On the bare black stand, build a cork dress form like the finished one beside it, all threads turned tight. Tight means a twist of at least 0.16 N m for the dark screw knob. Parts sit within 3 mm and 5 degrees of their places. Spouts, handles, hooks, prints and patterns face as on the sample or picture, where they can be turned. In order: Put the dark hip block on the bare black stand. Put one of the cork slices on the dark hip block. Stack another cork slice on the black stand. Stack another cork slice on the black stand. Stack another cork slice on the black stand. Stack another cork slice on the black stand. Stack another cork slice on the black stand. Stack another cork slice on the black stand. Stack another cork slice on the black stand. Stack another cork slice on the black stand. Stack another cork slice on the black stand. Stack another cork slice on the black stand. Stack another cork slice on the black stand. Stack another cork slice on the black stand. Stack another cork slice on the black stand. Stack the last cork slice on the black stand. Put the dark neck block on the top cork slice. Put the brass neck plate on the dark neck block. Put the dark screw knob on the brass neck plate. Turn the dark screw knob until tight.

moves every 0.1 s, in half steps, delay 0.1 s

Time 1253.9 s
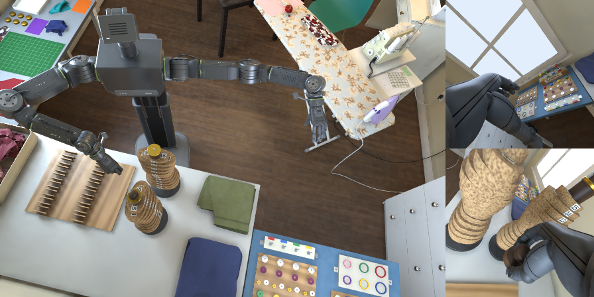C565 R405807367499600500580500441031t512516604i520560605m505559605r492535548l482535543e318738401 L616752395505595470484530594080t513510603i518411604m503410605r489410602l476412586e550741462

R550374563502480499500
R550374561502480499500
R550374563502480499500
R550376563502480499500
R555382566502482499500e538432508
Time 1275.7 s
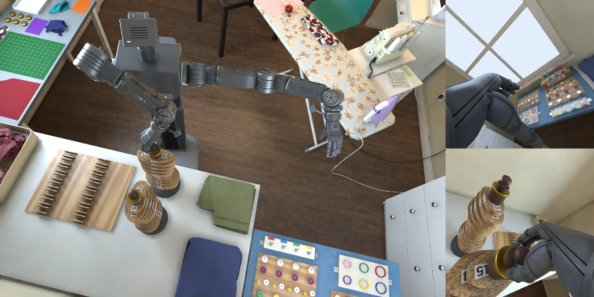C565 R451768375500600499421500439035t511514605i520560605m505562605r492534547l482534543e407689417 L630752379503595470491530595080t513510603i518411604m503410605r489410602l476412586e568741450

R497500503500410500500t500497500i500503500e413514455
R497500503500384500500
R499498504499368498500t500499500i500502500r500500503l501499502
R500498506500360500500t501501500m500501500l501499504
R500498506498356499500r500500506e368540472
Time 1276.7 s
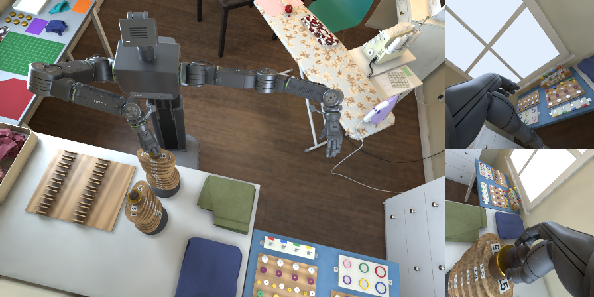C565 R452768376499600501563501422041t512512605i520565605m505566605r492534555l482533549e364702403 L629752379503595470491530595080t513510603i518411604m503410605r489410602l476412586e568741450

R498498499499366496500t501505500i500495500m500495500e462620446
R498498501501380496500
R498498501501406496500t500506500i500495500m500495500
R497498505501434496500t500502500i499500500m500499500
Rt500510498i499496499m500496499
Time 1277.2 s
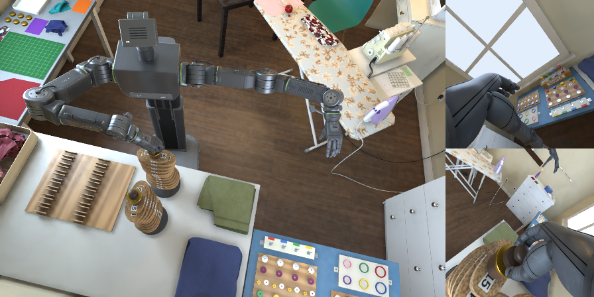C565 R452768376499600500600501499034t513516605i520562605m505562605r492534555l482533550e356724394 L629752379503595470491530595080t513510603i518411604m503410605r489410602l476412586e568741450

R497498505499494498500t501519495i499491498m500492497r500500497l500500498
R497498503500526500500t501525492i499488497m500489496l501500498e497474511
R499498502500558500500t501520494i499491498m500490496
R499498502500588500500t501516496i499493499m500492498r500500498l501501498
R499498502500614500500r500500498
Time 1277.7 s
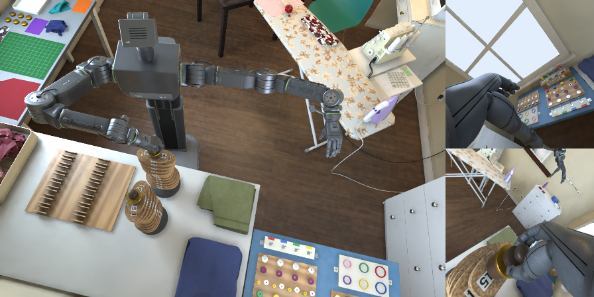C565 R452768376500600500600500502030t512518604i520561605m505561605r492534552l482533548e356724394 L629752379503595470491530595080t513510603i518411604m503410605r489410602l476412586e568741450

R499498502500632500500t502517496i499492499r500500498l500500498e544366563
R499498502501640498500t502519495i498491498m500490497r500500498l500500498
R499498502499644498500t503522494i498490498r500500498
R498496501499646498500t503523493i498489497m500489496r500500498l500500498e618404546
R498496501498648499500r500501498l500501498
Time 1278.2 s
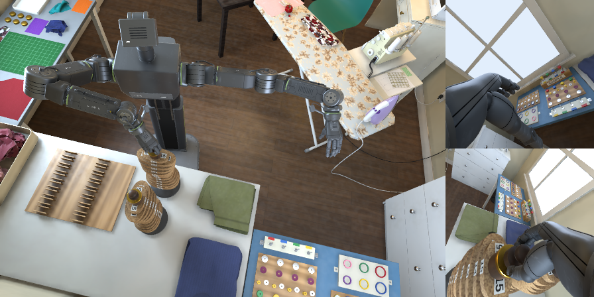C565 R452768376499600501559502419030t511518604i520560605m505561605r492534549l482534545e368698406 L629752379503595470491530595080t513510603i518411604m503410605r489410602l476412586e568741450

R498496501498648499500t504523493e643442538
R496496501498648501500
R496496501498648501500
R496496501499638502500i498490498r499501499
R496496501501620502500e615498525
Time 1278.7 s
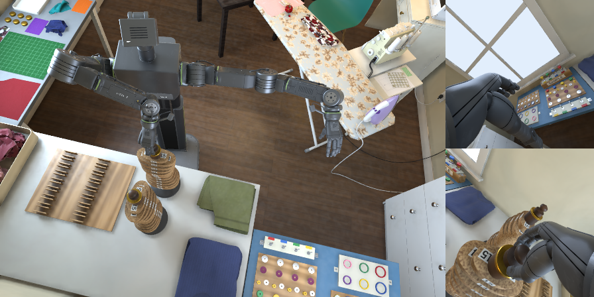C565 R452768376501600500472501404030t512517604i520560605m505561605r492535548l482535543e390690411 L630752379503595470491530595080t513510603i518411604m503410605r489410602l476412586e568741450

R497496503501594502500t502513497i499495499m500495498e599494535
R497496503500566500500t500501500i501500500m500501500r501499501e577490539
R497496503500540500500t501500500i500502500
Rt501499500i500502500m500502500
Rt501499500i500503500m500502500
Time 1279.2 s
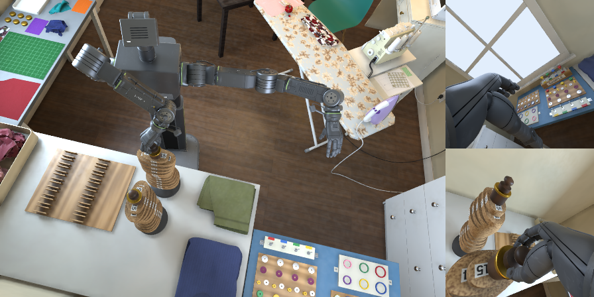C565 R451768375500600499421500438034t510515605i520560605m505562605r492535548l482535543e407689417 L630752379503595470491530595080t513510603i518411604m503410605r489410602l476412586e568741450

R497498503500504500500t501499500i500503500m500503500
R499500504t501498500m500502500
R499500504
hold
Rr500500502l500500502
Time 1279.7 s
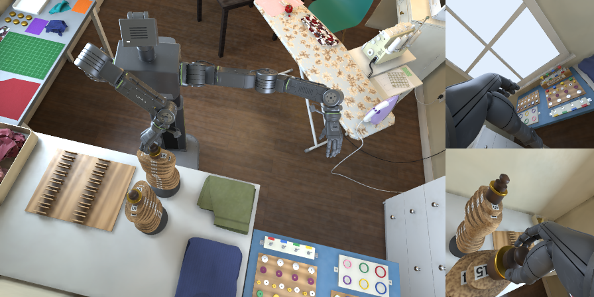C565 R451768375500600499419500442040t512512605i520564605m505565605r492534548l482535543e408689417 L629752379503595470491530595080t513510603i518411604m503410605r489410602l476412586e568741450

Rt501500500i500501500m500501500r499499505l500499503
R497500503502494499500t501501500l501498503
R497500503502484499500i500501500l500499504e487504489
R497500503500464500500r500500502e465506477
R497500503500440500500r500500502l500500503e437514459
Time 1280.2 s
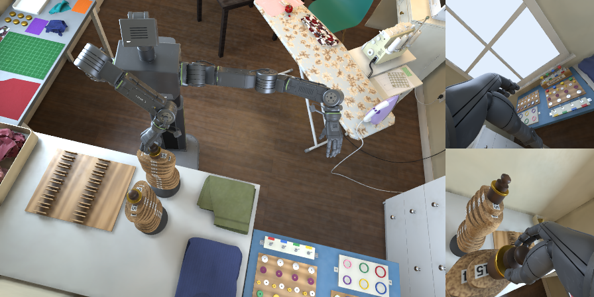C565 R452768376500600500420500439040t513512605i520565605m505566605r491533553l482533547e407689417 L630752379503595470491530595080t513510603i518411604m503410605r489410602l476412586e568741450

R497500503500412500500
R497500503499386498500r500500501e394514461
R497498503499368498500r500500501
R497498505498360499500
R498498507498356499500e367540470
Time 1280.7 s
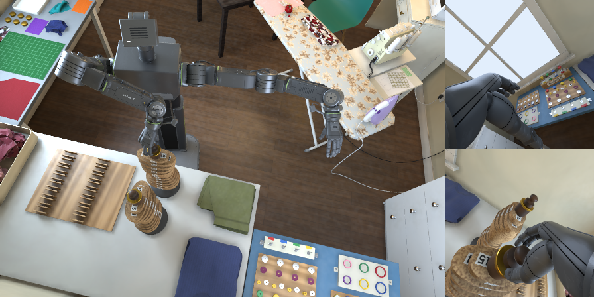C565 R452768375500600501469501405040t513512605i520565605m505566605r492533555l482533550e390691410 L629752379503595470491530595080t513510603i518411604m503410605r489410602l476412586e568741450

R499498504498356499500
R499498504498354499500
R497498503498354499500
R496500501499354498500
R496498499499356498500
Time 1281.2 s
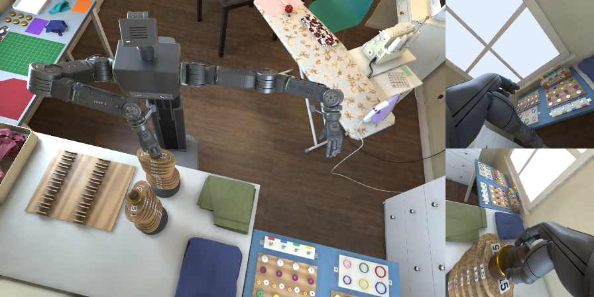C565 R452768376499600501563501422040t513512605i520565605m505566605r492533555l482533550e364702403 L629752379503595470491530595080t513510603i518411604m503410605r489410602l476412586e568741450

R498498499499366496500t500505500i500495500m500496500
R498498501499382496500e489606451
R499500502501406496500t500505500i500495500m500496500
R497500503501434498500t500499500i500501500m500496500
Rm500496500
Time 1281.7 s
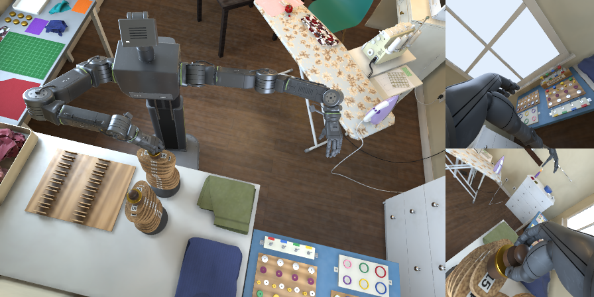C565 R452768376499600499600501499034t513515605i520562605m505562605r492533555l482533550e356723394 L629752379503595470491530595080t513510603i518411604m503410605r489410602l476412586e568741450

R497498505500494500500t500506499i499497500m500499500
R497498505500526500500t501515497i499492499m500495498r500501498l500500498
R497498505500558500500r500500497l501500498e490448525
R497498503500588500500t502516497i499493499m500493498
R499498502499614498500t503517496i499492498r500500498l501500498
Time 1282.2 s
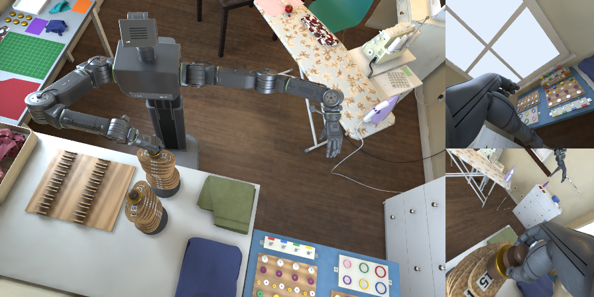C565 R452768376499600500600501496031t511517604i520561605m505561605r492534553l482533548e356721395 L629752379503595470491530595080t513510603i518411604m503410605r489410602l476412586e568741450

R499496504499632498500t503519496i499490498m500491498r500500498e542366563
R499496504499640498500t503521495i499489498m500490497r500500498l500500498
R499496502499644498500t504523493i498488497m499489496r500500498l500500498e598382556
R498496501499646498500t506523493r500500498
R498496501498648499500r500500498l500501498e633422540
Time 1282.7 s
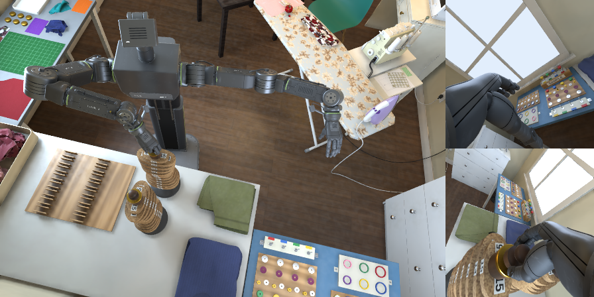C565 R452769376499600502566502425030t510518604i520561605m505561605r492533551l482533546e364701404 L629752379503595470491530595080t513510603i518411604m503410605r489410602l476412586e568741450

R498496501496648499500r500501498
R498496501496648501500e646458535
R498496501496646501500e638486518
R498496501499638502500
R496496501499620502500e613500525
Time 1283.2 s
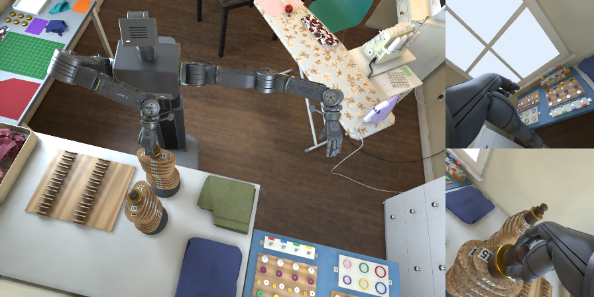C565 R451769376501600501472501404030t512517604i519560605m504560605r492534548l482534544e390690411 L629752379503595470491530595080t513510603i518411604m503410605r489410602l476412586e568741450

R496496501501594502500t502512498i500494499m500495499e599494537
R498496501498566501500t501500500i500501500m500501500e578490541
Rt501500500
R497496503500506500500t501499500i500502500m500502500e514500505
R497498503500474500500t501499500i500502500m500502500e477506484
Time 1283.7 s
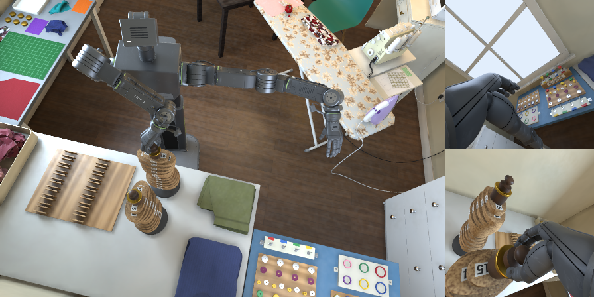C565 R451768376500600500421500438034t511515605i520561605m504561605r492534548l482534544e407689416 L630752379503595470491530595080t513510603i518411604m503410605r489410602l476412586e568741450

R497500503500442500500t501498500i500503500m500502500e439514461
R497500503500412500500t501497500m500502500
R497498503500386500500t500498500i500502500
R499498504500368500500m500501500r500499502l500500501
R500498506498358499500t500501500m501501500r500499505l500499504
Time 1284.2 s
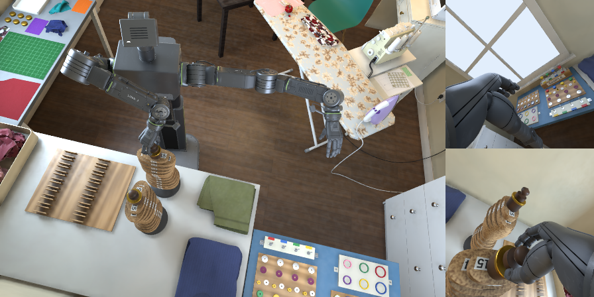C565 R451768375500600500451500413040t512512605i520565605m504564605r492534548l482534544e395690411 L629752378503595470491530595080t513510603i518411604m503410605r489410602l476412586e568741450

R500498506498356499500m501501500l500499504
R497498505498354499500
R497500503500354500500m500501500r500500502l501499502e375572466
R497500503499354498500l500500501
R497500503499356498500l500500502
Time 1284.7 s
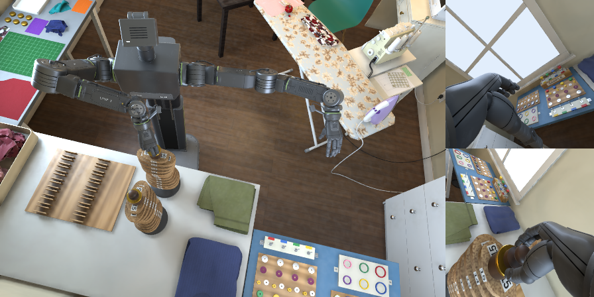C565 R452768376499600501546501411040t512513605i520565605m505565605r492533553l482533548e369699405 L629752379503595470491530595080t513510603i518411604m503410605r489410602l476412586e568741450

R496498501499356496500r500500501
R498498499499366496500t500506500i500495500m500495500r500501501
R498498499499380496500
R498498501501406496500t500505500i500495500m500495500e505584459
R497498503501434496500i500498500m500499500
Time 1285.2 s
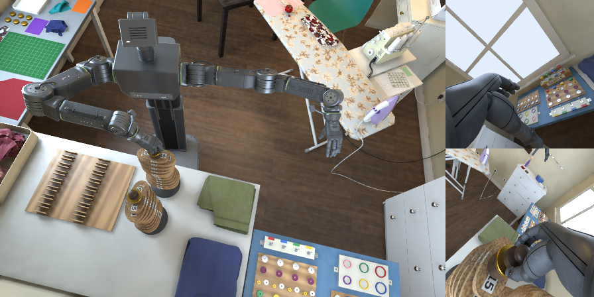C565 R452768376498600500599501486034t513516605i520562605m505562605r492534555l482533550e356720395 L629752379503595470491530595080t513510603i518411604m503410605r489410602l476412586e568741450

Rt500513497i500494499m500495498r500500499l500500499
R497500505499494498500t500519495i499492498m500493497r500500497l501500498
R497500505500526500500
R499498504500558500500t501519495i499491498m500492498r500500498l501500498
R499498502500588500500i499490498r500500498l501500498e498414540
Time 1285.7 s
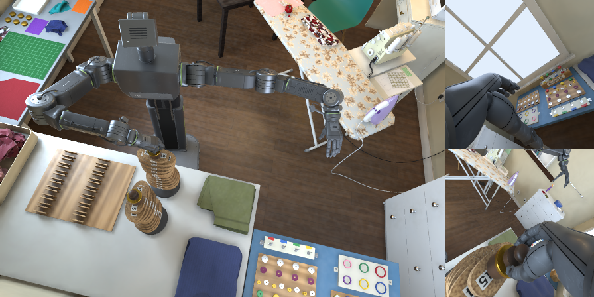C565 R451768376500600500600500510031t512517604i520561605m505561605r492534553l483533548e356726393 L629752379503595470491530595080t513510603i518411604m503410605r489410602l476412586e568741450

R501498502500614500500t502519495m500491498r500500498l500500498
R499498502500630500500t502518496i499492498m500492498r500500498l500500498
R499498502501640498500t502520495i499491498m500491498r500500498l500500498
R498498501499644498500t503523494i499489498m500489497r500500498e596386555
R498496501499646496500t504525492m499488496l500501498
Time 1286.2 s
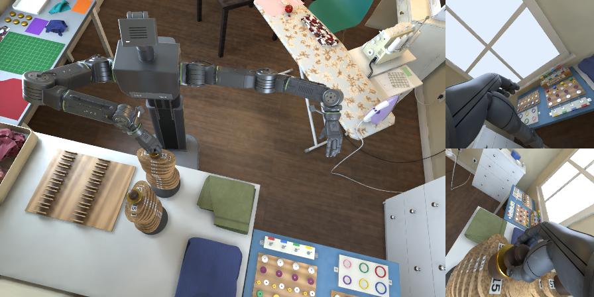C565 R452768376499600501580502440031t511517604i520560605m505561605r492534550l483533545e360706402 L629752379503595470491530595080t513510603i518411604m503410605r489410602l476412586e568741450

R498496499498648499500i498489497r499501498e634422542
R498498499498648499500t505525492
R496498499498648501500l500501499e648460532
R496496499498648501500e637486516
R496496501499638502500
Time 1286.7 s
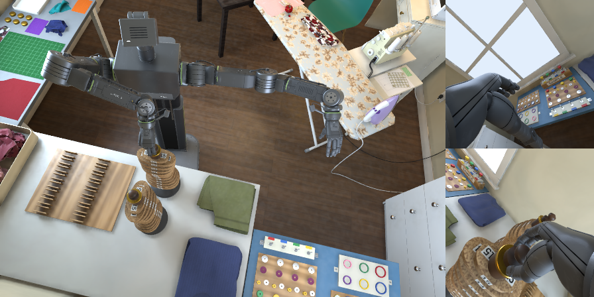C565 R452768376501600501492501400030t512517604i520560605m505560605r491535547l482534543e384691410 L630752379503595470491530595080t513510603i518411604m503410605r489410602l476412586e568741450

R496496501501622502500i499490498m500491497r500501500l500501500e615500525
R497496503501594502500t502514497i499495499m500495499e599494537
R497496503500566500500t501500500i500501500m500499500r500499500l500499500e578492541
R497496505500540500500t501499500m500501500r500499500l500499500
Rt501499500i500502500m500502500
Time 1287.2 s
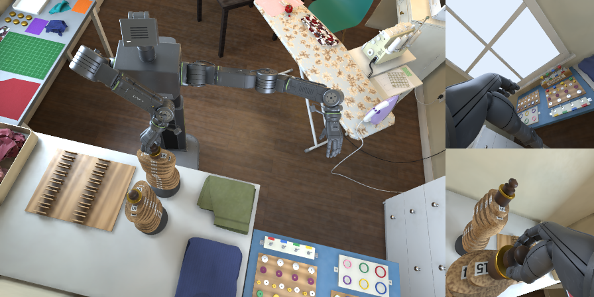C565 R451768375500600499425499434032t512515605i520559605m504560605r492535547l482535543e405689415 L630752379503595470491530595080t513510603i518411604m503410605r489410602l476412586e568741450

Rt500499500i500503500m500502500
Rt500498500i500503500m500503500
Rt500498500
Rt500498500
Ri500501500r500500502l501500501
Rt500501500i500501500m500501500r500501504l501499503
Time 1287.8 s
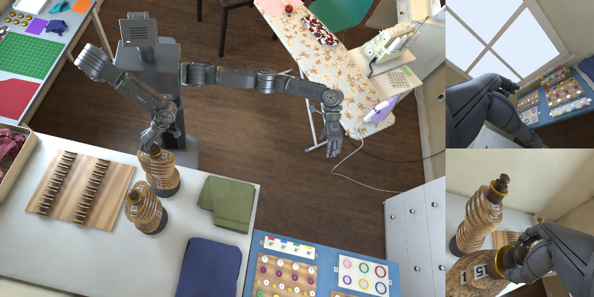C565 R451768376500600500419500441040t512512605i520564605m505564605r492534547l481534543e408689417 L629752379503595470491530595080t513510603i518411604m503410605r489410602l476412586e568741450

R497500503500496500500i500501500m501501500r500500504
R496502501500486500500i500501500l500499504e491504488
R499502502500466500500r500500502e468506475
R499502502500440500500r500500502l500500503e436514457
R499500502500410500500
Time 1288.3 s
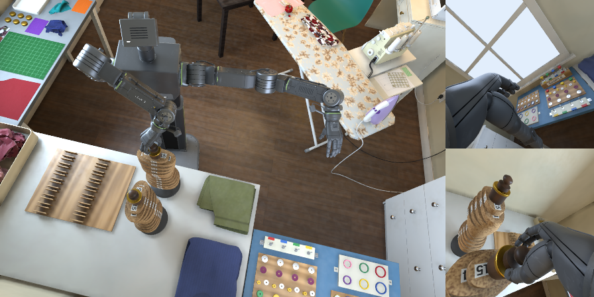C565 R452768376500600500423500436040t512512605i520565605m505565605r492534552l482533548e406689416 L630752379503595470491530595080t513510603i518411604m503410605r489410602l476412586e568741450

R496500501499386498500r500500502
R497498503499368498500
R497498505499360498500
R500498506500356500500r500500501
R499498504498354499500t500501500e366558466
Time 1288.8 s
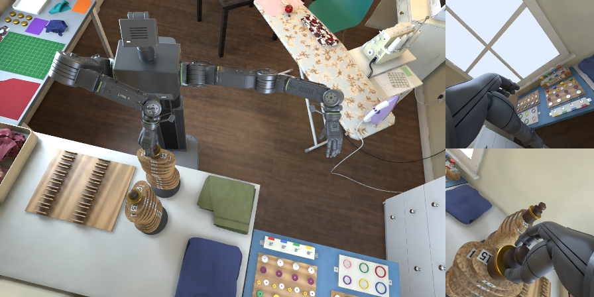C565 R452769375500600501488501401040t512512605i520565605m506565605r492534555l482533549e385692409 L629752379503595470491530595080t513510603i518411604m503410605r489410602l476412586e568741450

R497500505498354499500l500500501
R497500503498354499500
R497498503498356499500
R496498501499356498500
R496498499499366496500t500505500i500496500m500495500
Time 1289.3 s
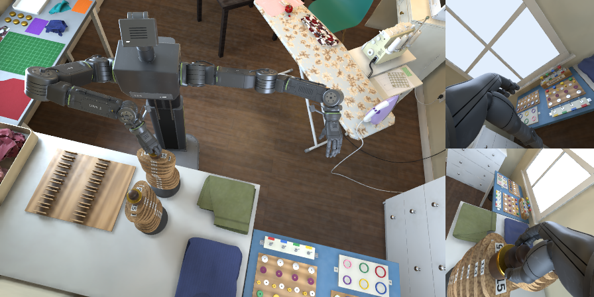C565 R452769376498600500583502444040t513513605i520565605m506565605r492534555l482533550e358711400 L629752379503595470491530595080t513510603i518411604m503410605r489410602l476412586e568741450

R498500499501380496500
R498500501501406496500t500505500i500496500m500495500e505584459
R499498502501434498500t500500499i500499500m500501500
Rt500509498i500496500m500497499l501500499
R498498507499494498500t501519496i499492499m500493498r500500497l501500498
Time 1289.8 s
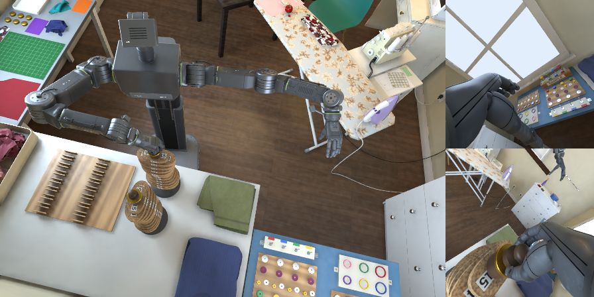C565 R452769376500600500599500511034t513515605i520562605m505562605r492534555l482533550e357727392 L629752378503595470491530595080t513510603i518411604m503410605r489410602l476412586e568741450

R497498505500526500500
R497498503500558500500t501519496m500492498l501500498
R499498502500588500500t502516496r500500498l500500498e498416540
R499498502499614498500r500500498
R499498504499630498500r500500498l500500498
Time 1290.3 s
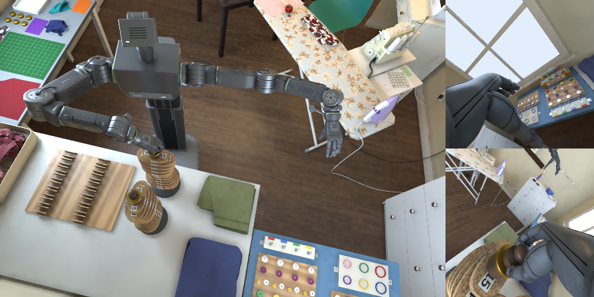C565 R452769376499600500598501481031t512517604i520561605m506561605r492534552l482533547e356716397 L629752379503595470491530595080t513510603i518411604m503410605r489410602l476412586e568741450

R499498504501640498500t503519495i499492498m499492497r500500498e573370561
R501498502501644498500t503521495i499491498m499490497r500500498l500501498
R500496500499646498500t505523493i499490497m500489496r500500498e618404546
R500496500498648499500r500501498l500501498
R498496501496648499500e642444536
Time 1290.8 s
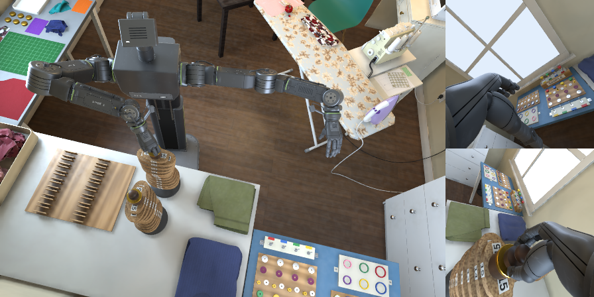C565 R452769376499600502550502414030t511517604i520560605m505560605r492534549l482534545e369698406 L629752379503595470491530595080t513510603i518411604m503410605r489410602l476412586e568741450

R498496501496648501500i498491498e646462533
R498496501498648501500
R498496501498638501500t505524493r499501499l500501499
R498496501501620502500e612500523
R498496501501594502500t503513498i499495499m500495499e596496532
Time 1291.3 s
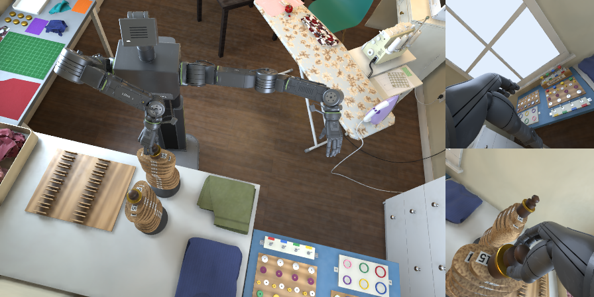C565 R451769376501600500454500411031t511517604i520560605m505560605r492535548l482535543e395690411 L630752379503595470491530595080t513510603i518411604m503410605r489410602l476412586e568741450

R498496501500566500500t501500500i501500500m500499500r501499501l500499501e576494535
R499496502500536500500t500499500i500501500m500501500
R499498502500506500500t501499500i500502500m500502500e511502503
R497500505502474499500t501499500i500503500m500502500e476506482
R497500505502442499500t501498500i500503500m500502500e441514460
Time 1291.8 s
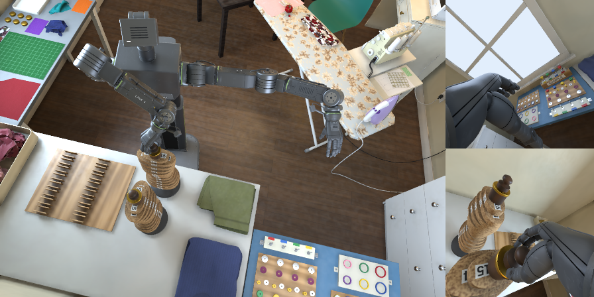C565 R452768375500600499421500439035t511514605i520561605m505562605r492535548l481534544e407689416 L630752379503595470491530595080t513510603i518411604m503410605r489410602l476412586e568741450

R497500503500412500500m500503500e416514457
R499498502500386500500t500498500m500501500
R499498504498368501500t500499500i500501500m500501500r500500502l501499502
R500498506498358501500
R498498507498356499500l501499502e365540470
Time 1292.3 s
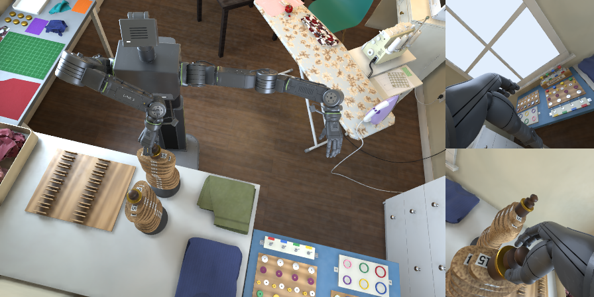C565 R452769375500600501468500405040t512512605i520564605m505565605r492535549l482534544e390691410 L629752379503595470491530595080t513510603i518411604m503410605r489410602l476412586e568741450

R497500505499354498500t501501500r499500502l500499502
R497500505499354498500i500501500l500499502e373570468
R497500503499354498500
R497498503498356499500r500500502l500500501
R496498501497356497500l500500502
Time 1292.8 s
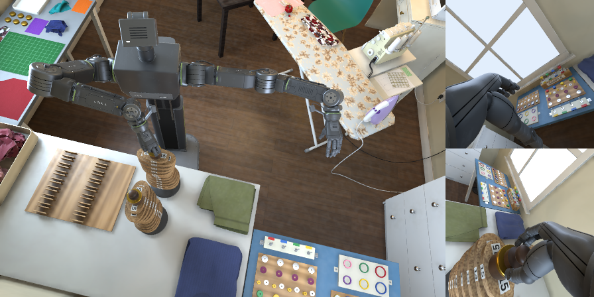C565 R452769376499600501570502429040t512512605i520565605m505565605r491534552l482532547e361706402 L629752379503595470491530595080t513510603i518411604m503410605r489410602l476412586e568741450

R498498499499364496500t500505500i500495501m500495500r500499504l500501503
R498498499501380496500
R498498501501406496500t500505500i500495500m500495500r500500502
R497498503501434498500t500499500i500494500m501500500e513556472
Rt500506499i499496499m500498499r500500499l500500499
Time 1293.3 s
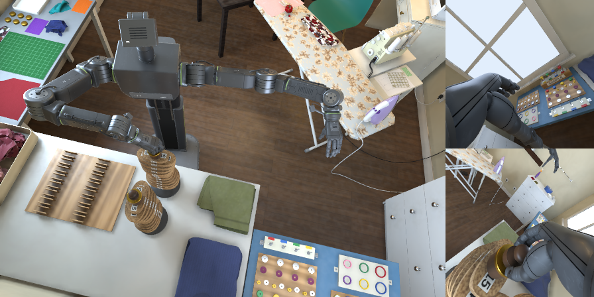C565 R452769376499600500600501499034t513515605i520562606m505561605r492533556l482533550e356724394 L629752379503595470491530595080t513510603i518411604m503410605r489410602l476412586e568741450

R498500507500494500500t501515497i499492498m500494498r500500498l500500498
R497500505500526500500t502524494i498488497m499490497r500500497l501500498
R497498505499558498500t502525493i499487497m499490497l501500498e490448525
R497498503499572498500t503525493i499487497m500490497r500500498l501500498
R499498502499570498500t504521494i499488497m500491497r500500498
